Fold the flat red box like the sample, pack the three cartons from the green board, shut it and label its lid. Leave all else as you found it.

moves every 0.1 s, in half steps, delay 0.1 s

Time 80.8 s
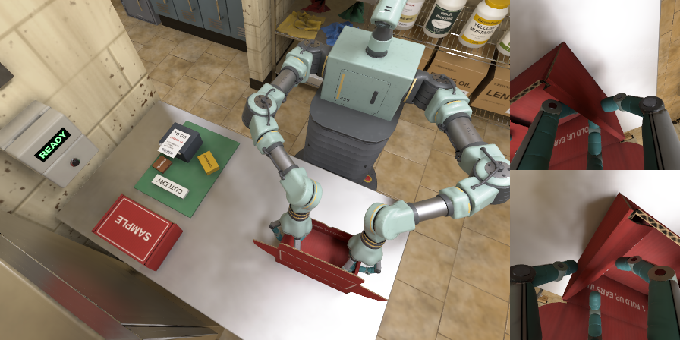C561 R512730309487594468590498457059t500465637i535522643m469518638e491667392 L558732290485594470589500455004t500517632i504496632m495496632e633667330

R498516507i496495494m504498497
R498514507t500501499i496495494m504498498
R498514507t500502498i496495495m504498499
R498514507t500503497i496495497m505497500
R496514507t500503498i496495499 Li477515474
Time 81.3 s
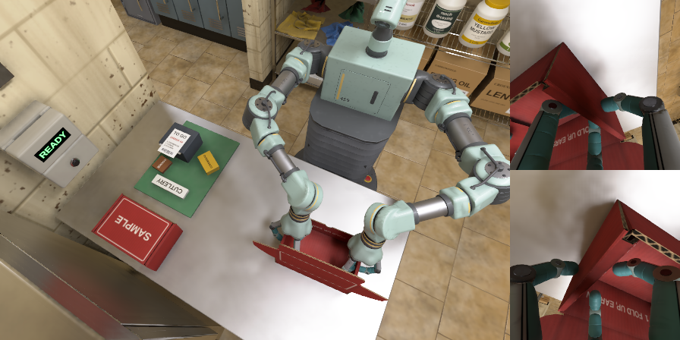C561 R511734309485594469590500456049t500467635i529519634m475515633e491669392 L558732290485594470589500455004t500517632i504496632m495496632e633666330

R496516507t500503499i496496499m504497500
R496516507t500503500i496496500m504497500
R496514507t500503500i496496500m504497500
R494514508i497497500m504498500
R494510508t500497500i496497500m500500499
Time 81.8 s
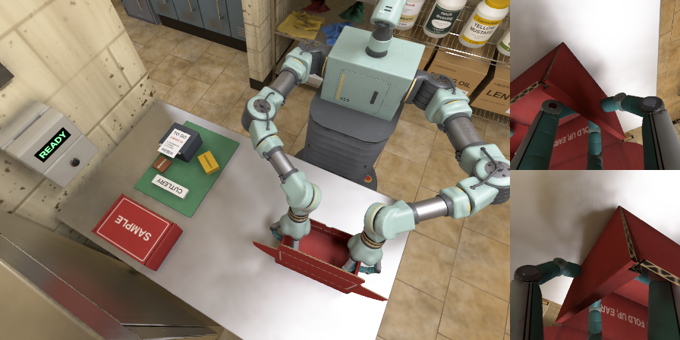C561 R511737310485594469590500456036t500471633i523514632m481511633e490671392 L558732290485594469589500455004t500517632i504496632m495496632e633666330

R494508508i496497500
R494506508i497496500
R494504508502500499500i497495500m499499500
R494504508
R492504508i498494500m499500500
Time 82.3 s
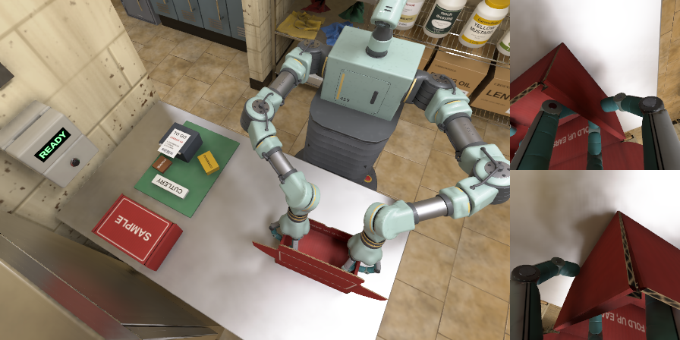C561 R511739311485594469590500456036t500468633i517515632m480512632e489672393 L557732290484594470589500455004t500517632i504496632m494496632e633667330

R492504508502500499500i498494500
Lm523514475
R492502508i499493500
R490502509502500499500i499493500m500499500
R490502509504500499500
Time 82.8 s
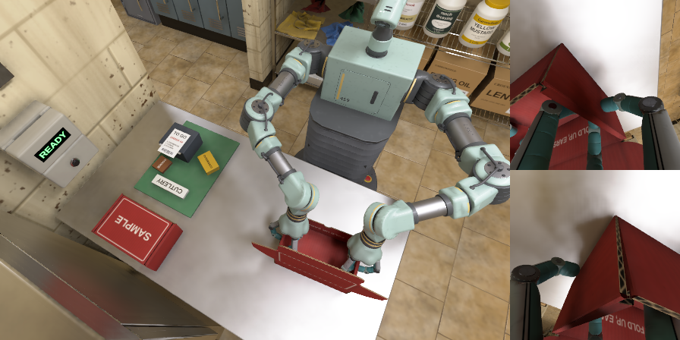C561 R510739312486594470590499457035t500468633i513514632m479513633e489672393 L557732290484594470589500455004t500517632i504496633m494496632e633667330

R490502507i499492500
R488504508504502499500i499492500
R488504508504502501500m500499500
R488504508t500500501i503493500
R488504508504500501500t500508498i494488494m511493494
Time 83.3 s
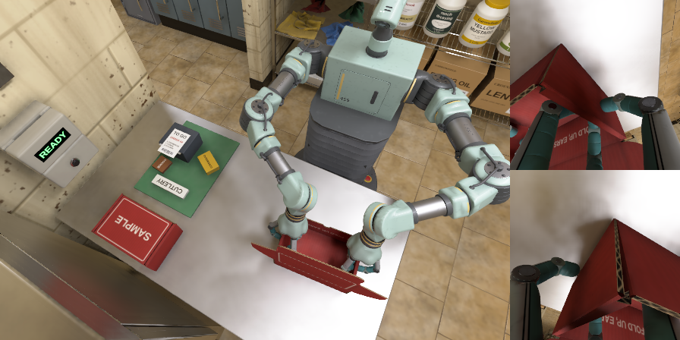C561 R510740312487595472590499457034t500468633i511515633m478514633e489672393 L557732290484594470589500454004t500516632i504495633m494495633e633667330

R488504508t500516493i485483485m520487486
Rt500520489i480479477m525484479
R487500506500502500500t500515492i482481480m518486484
Rt500517491i484483486m515486490
Rt500514493i483486486m517490489
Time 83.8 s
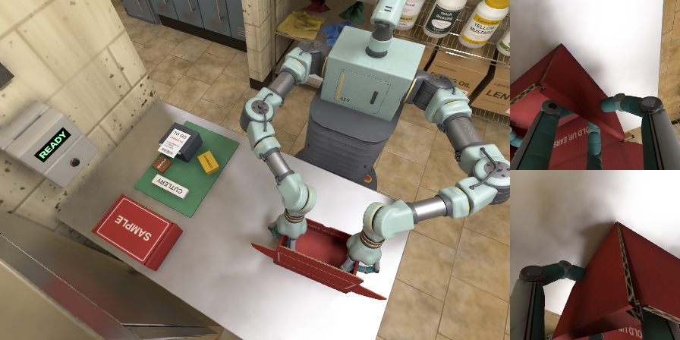C561 R509741313487596474590500457010t500479629i503506626m490506625e489673393 L557732290484594470589500455004t500516632i504495633m494495633e633666330

Rt500513493i482487485m518491488
Rt500516491i480487482m520490486
Rt500517489i479486480m521490484
Rm521489482
Rt500518487i478485478m522488481
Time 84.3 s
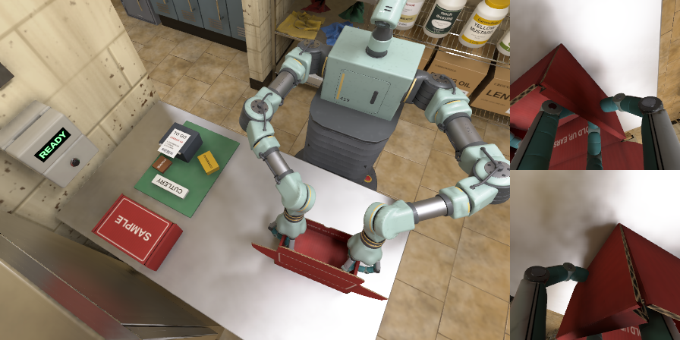C561 R509740313487596473590500457005t500482631i503503630m491504629e488672393 L557732290484594469589500455004t500516632i504495633m494495633e633667330

hold
hold
hold
R481502520 L488498518
R469502538 L474498534
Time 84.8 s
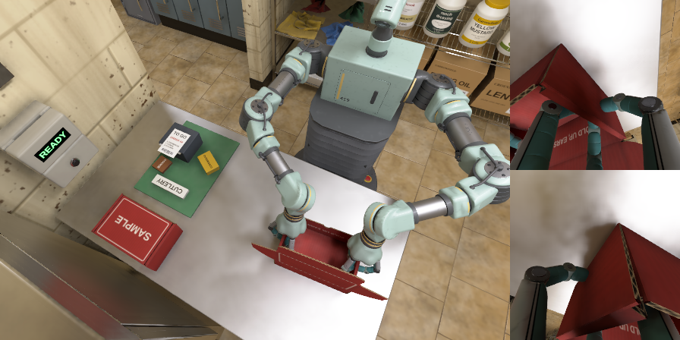C561 R509740313488596473590500457004t500482632i502503631m492504630e488672393 L557732290484594469589500455004t500516632i504495633m494495633e633667330

R455502554500504500500t500519486i478485476m522488479 L462498550500502500500
R451502561t500518486i478484475 L455498556
R449502562 L454498558
R453502561502504499500m522487478 L455498556499502498500
R452502559e455492541 L457498555
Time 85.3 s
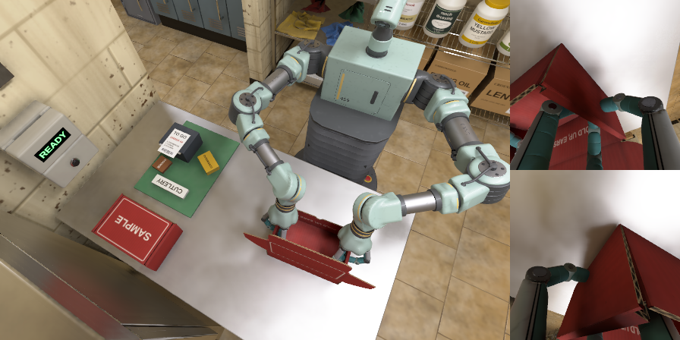C561 R502740322487595473590499457004t500483631i502504632m492505631e479671400 L551732298484594470589500454004t500516632i504495633m494495633e629666330

R454502558 L457498555
R452502559501504502500 L455498556500502500500
R453502561 L455498556500504500500
R453502561500504500500 L455498556
R453502561502504499500 L455498556e453494509
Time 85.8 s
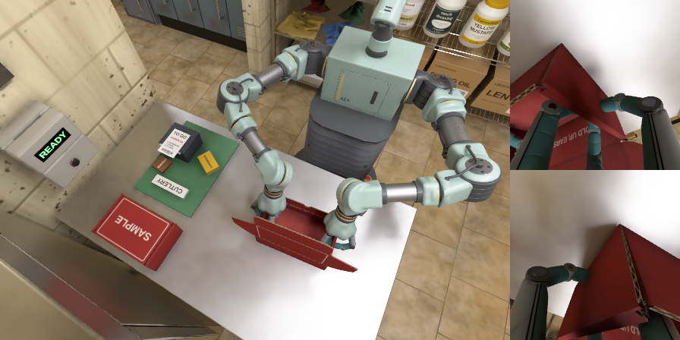C561 R493740333487595473589500455004t500483631i502504632m492505631e469669410 L542732309484594470588500453004t500516632i504495633m494495633e621665331

R453502561 L455498556e449494510
R455502556502504499500 L459498553e451492511
R468502542 L471498539e465498508
L486498523500502500500
R491500513
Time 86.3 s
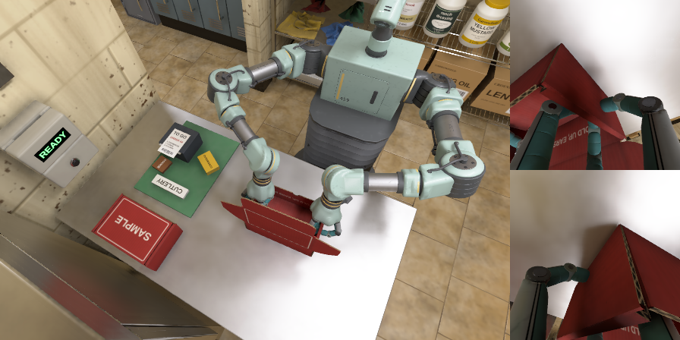C561 R485740344487596473589499454004t500484631i502504632m492505631e462668421 L533732319483594470588500452004t500516632i504495633m494495633e612663333

L501498504
L503498503
hold
R499500502501500502500t500509494i487491489m513493490
R500498500501498502500t500501500i499500500m501500500
R499492498500496500500t500498500i501501500m499501500
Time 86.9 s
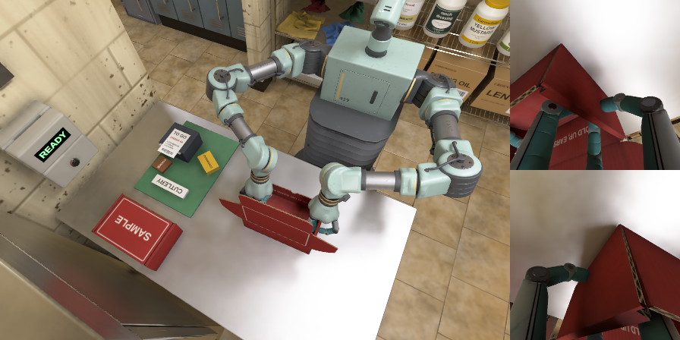C561 R484740345487596474589499454005t500483631i502504632m492505632e461668422 L532732320483594470587500451004t500516632i504495633m494495633e611663333

R501484498502494499500t500497500i502501500m498501500
R501470496503494497500t500496499i503501499m497501499
R502456493507496494500t500493500i510504499m493504500
R502456493507498494500t500490501i520509499m487507500
R503468495t500494501i521509499m489506501
